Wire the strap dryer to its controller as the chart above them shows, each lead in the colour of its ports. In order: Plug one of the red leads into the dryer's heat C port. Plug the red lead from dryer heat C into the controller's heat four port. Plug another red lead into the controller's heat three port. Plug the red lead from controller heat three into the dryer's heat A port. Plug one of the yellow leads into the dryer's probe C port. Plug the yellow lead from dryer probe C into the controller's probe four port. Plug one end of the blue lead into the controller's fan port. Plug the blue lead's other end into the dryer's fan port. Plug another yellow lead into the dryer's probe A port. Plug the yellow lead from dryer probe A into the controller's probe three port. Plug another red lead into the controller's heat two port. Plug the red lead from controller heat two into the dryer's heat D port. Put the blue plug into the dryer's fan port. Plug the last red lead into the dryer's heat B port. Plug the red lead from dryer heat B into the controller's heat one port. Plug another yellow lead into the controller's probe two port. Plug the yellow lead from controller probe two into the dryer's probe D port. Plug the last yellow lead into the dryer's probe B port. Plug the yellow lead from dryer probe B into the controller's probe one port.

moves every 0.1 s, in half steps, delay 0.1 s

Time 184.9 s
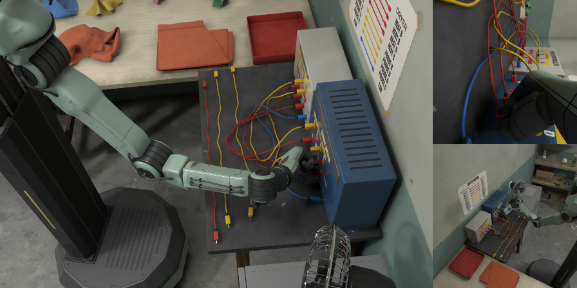C553 R553789440578562504496499600000t520544648i521570651m508554576r487551567e436766441

Rt500498499i500500498m500500507r500497508
R508502502t499493500i499505499m500499508r500499507
R504502500t499493500i498506500m500499508r500499507
R499500502t499493501i499505501m499500506r500499505
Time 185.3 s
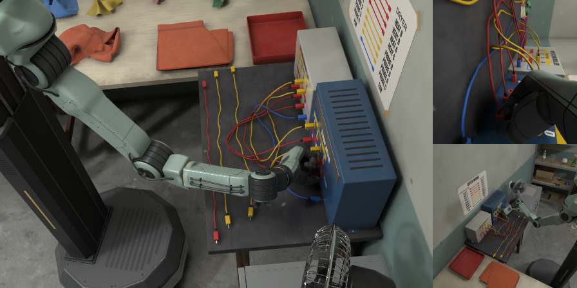C553 R553789440578562503496499600004t520540648i521573649m508553584r487549576e435766442

R486492501t498494501i499504501m499500506r500500503
R471482499i499503501m499501507r500500502
R449472495t500501500i500499500m500500507r500500502
R439470484500504500500r500500501
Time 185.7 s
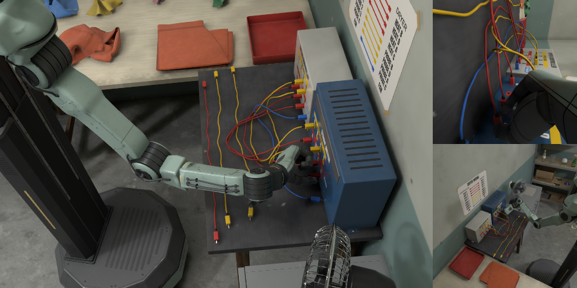C553 R547786440579562503496500600012t519535649i520578650m508553592r487548580e431769442

R471492459499514502500
R515518441498524503500m500499499
R539526444499526506500m500500496
R540520457500522504500
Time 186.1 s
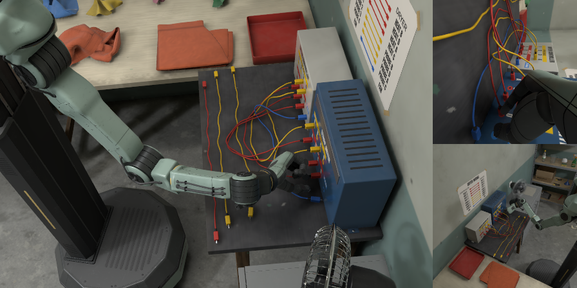C553 R545787430577563493509500600009t519536649i521576650m508553594r487549580e428771441

R529514475499514502500m500500497
R517514491
R507508500498504499500
hold
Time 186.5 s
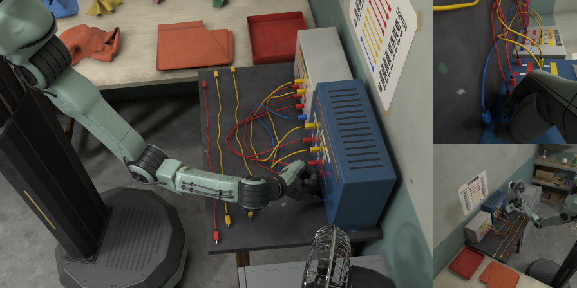C553 R551790425575564486518501598009t519536649i521576650m508553590r487549580e431768440

R500500500
hold
R501502498
R501514498500498500500
R503526499
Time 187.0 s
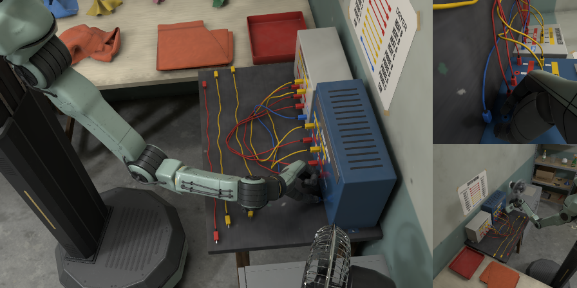C553 R551791425575564485518501598009t519536649i521576650m508553590r487549580e431769440

R503530499
R500526500
R498520499
R500514500
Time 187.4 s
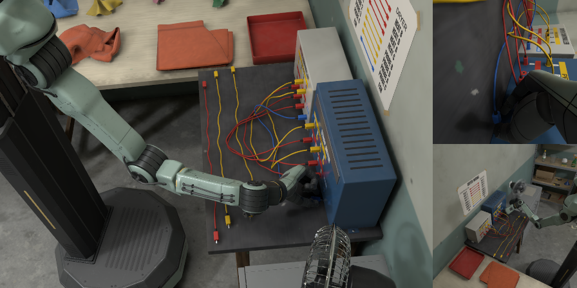C553 R551797425575564486517501598009t519536649i521576650m508553590r487549580e430769440

R500508500
R500506500
hold
hold
Rt500503500i500497500
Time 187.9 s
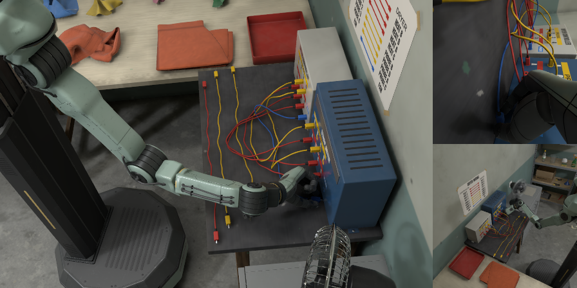C553 R551797425576564486517501598009t519536649i521575650m508553590r487549580e430769440

Rt500505500i500496500
Rt500505500i501495500
Rt500505500i501494500
Rt500505500i501493500
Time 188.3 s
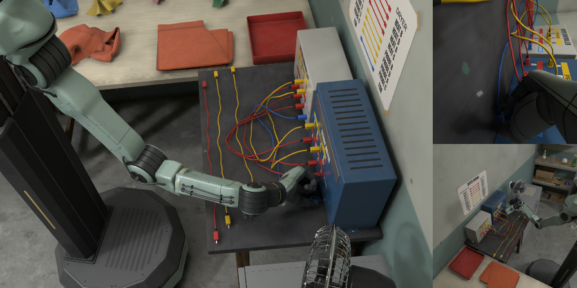C553 R551797425576564486517501598003t520541649i521573651m508553590r487549580e430769440

Rt500499500i501492500
Rt500503499i501493498
Rt501510496i502487495m500500497r500500497
Rt502518494i503482493m500499496r500500496
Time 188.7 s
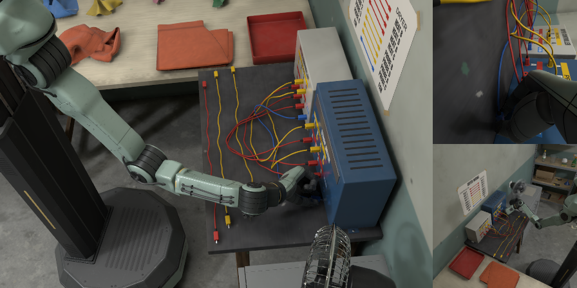C553 R551797425576564486517501598001t519542649i521571651m508553589r487549580e430769440

Rt502519494i503481493
Rm500500496r500500496
Rt502517495i504480493m500500496
Rm500500496r500500497
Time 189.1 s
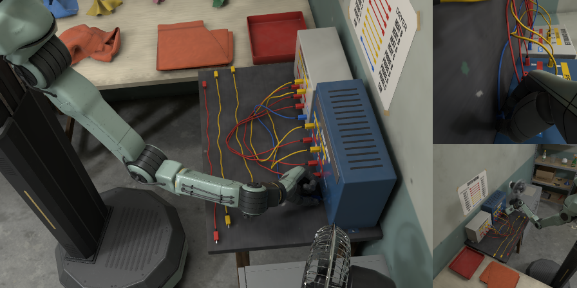C553 R552797425576564486517501598000t519544648i521571651m508552584r487549574e430769440

Rm500500496r500501497
R498506499
R496502500t502516494m500500496r500501497
R493496500499496502500
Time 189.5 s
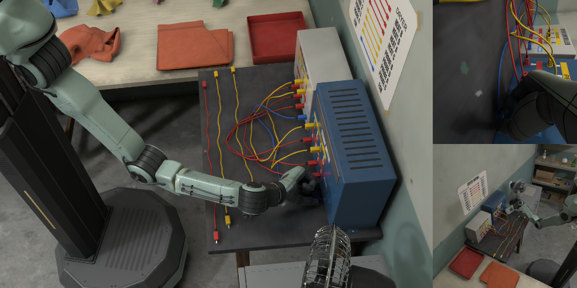C553 R551797425576564486518501598000t519544648i523571651m508552580r487550571e430769441

R489488503499492502500m500500497r500501497
R487480502499486502500t502514496i501483494m500501498
R486478503500482500500t502509498i500489496m500501498r500501498
R490480505502480501500t502508498m500502498r500501499
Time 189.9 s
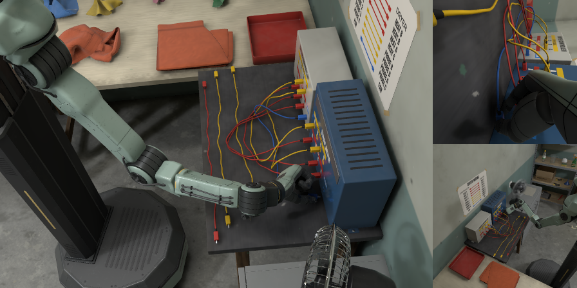C553 R549794426576564492510502600000t519543648i522570651m508553577r487551568e430769439

R492482505502480501500i501490497
R495482504502482501500t503512496i502489496
R497486501502486501500t502509497i501492497
R502490501500490500500i501491497
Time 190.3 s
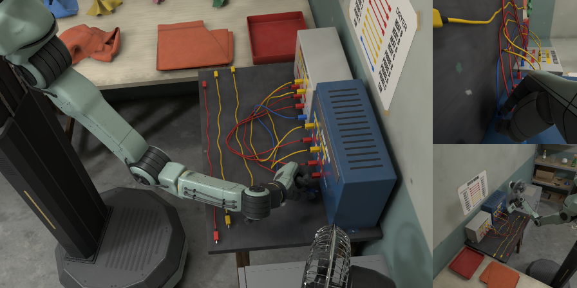C553 R547790427577564503496500600001t520543649i522570651m508555575r487551568e434765436

R503492502
R503496502
hold
hold
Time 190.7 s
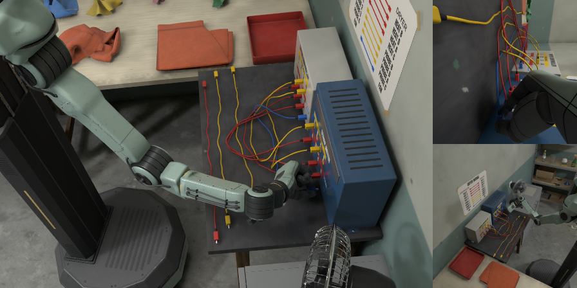C553 R548789428576564505493501600001t520543648i521571650m508555575r487551568e436763435

hold
R512502500t502510497i502489497m500499501
R521504501t502513496i502486496
R518504501500498500500
R509502501i502486495
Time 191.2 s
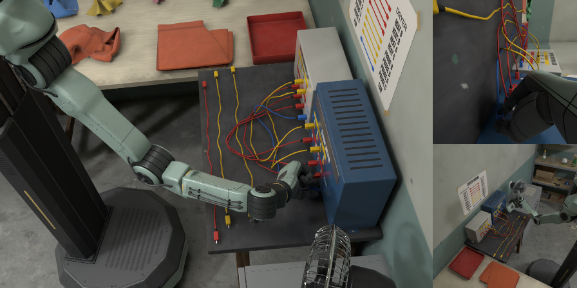C553 R551789428576564506492500600000t520543648i521570651m508554576r487551568e438761434

R504500500
R504500500501500498500
R506500501
R507500500t502515495i503485495
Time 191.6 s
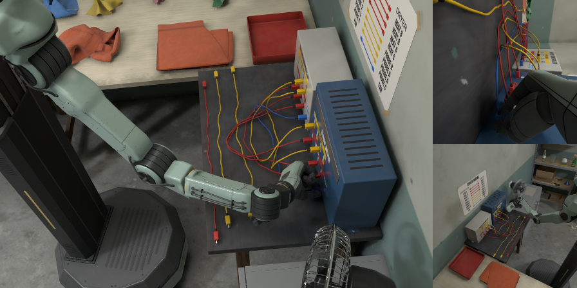C553 R552789428577564506492500600000t520543648i521570650m508554576r487551568e439760434

Rt502518494i503482494
Rt502521493i503479493
R504502500t503523492i504476491
Rt503525490i505473489
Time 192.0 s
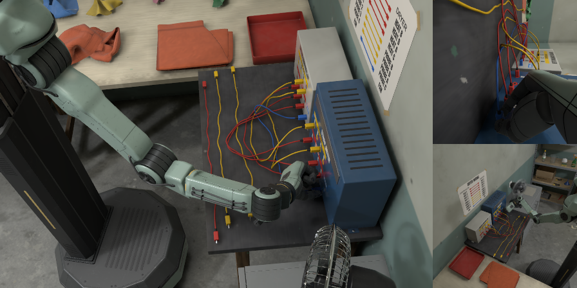C553 R552789428577564506492500600000t521543648i521570651m508554576r487551568e439760434

Rt503528489i505471487
R503502502
hold
R506502501
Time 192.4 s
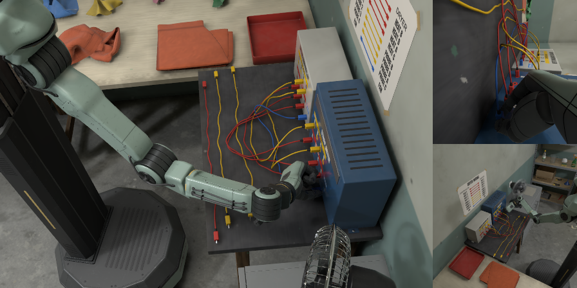C553 R552789428577564506492500600000t520544648i522570651m508554576r487551568e439760434

R509502501
R512500500
R513502501
hold
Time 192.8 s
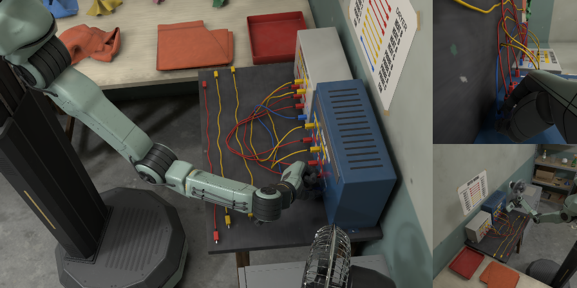C553 R553789428577564507492500600000t521544648i522570651m508554576r487551568e440759434

R512502500
hold
hold
R513502501499502497500
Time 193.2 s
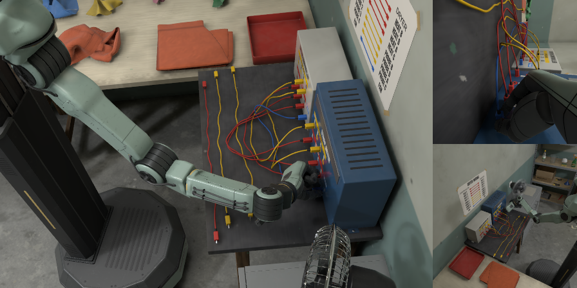C553 R553789428577564507491500600000t521544648i522570651m508554576r487551568e440759434

R516502500500502496500
R518504501500500496500
R518504501
hold
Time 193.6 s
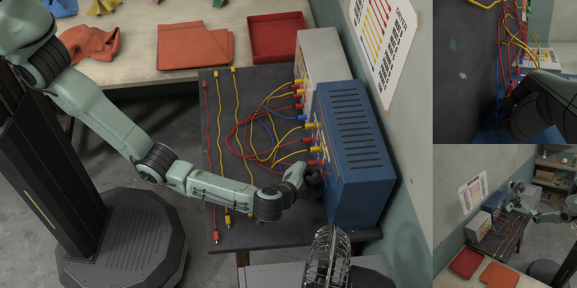C553 R554789428578562507492500600000t521544648i522570651m508554576r487551568e440759434

hold
Rt501520493i503479492
R511504502t500506498i501494498
R509504501t500499500i499500500
R506504501i499500500
R503502502t500499500i499500500
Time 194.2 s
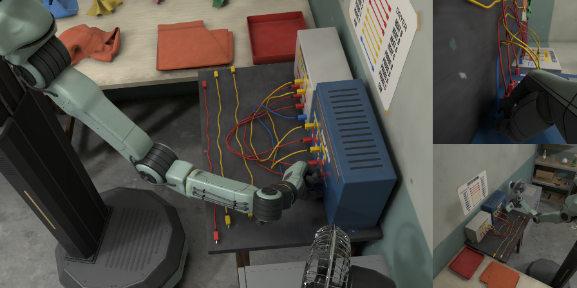C553 R554789428578562506492500600001t522543648i522572651m508554576r487551568e440759434

R502500501t499499500i500500499
R496488500t500496500i500503499
R488474500500502500500t499494500i500505499m500498503r500498504
R476468497500512500500t498495500i499505499m500500505r500499506
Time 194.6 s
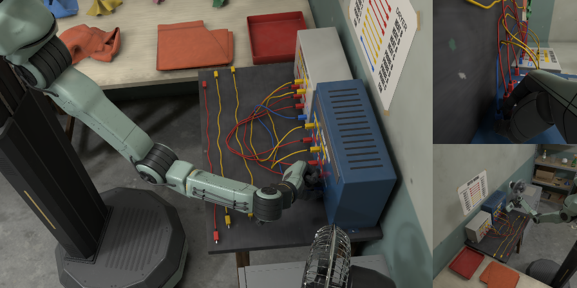C553 R553787428578562506492500600005t522540648i522574650m508554576r487551568e439760434

R467468496500524500500t498498500i499502500m500497507r500499506
R459474494500530500500i499499500m500500508r500499507
R451482492500532500500m500501505r500499506
R445492486500534500500m500502504r500499505
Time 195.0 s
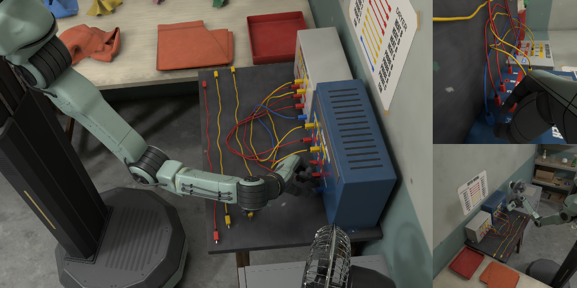C553 R545781426578562491511500599008t520537648i521577650m508551585r487549576e428770439

R440500483500536500500m500500503
R435506480500536500500m500500503
R432510480499534502500
R431512479499534502500
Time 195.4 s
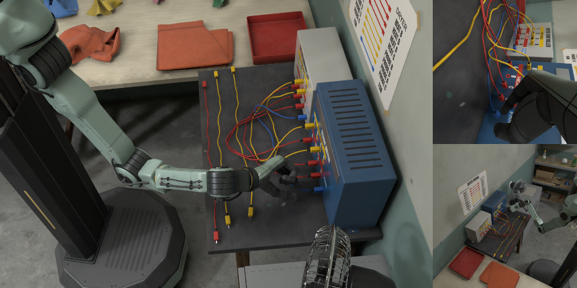C553 R531781421572563471537500593008t520537648i521576650m508552589r487549580e413780447

R428514475500536500500m500500501
R425516473500536500500
R425516473499534502500
R426514472499534502500
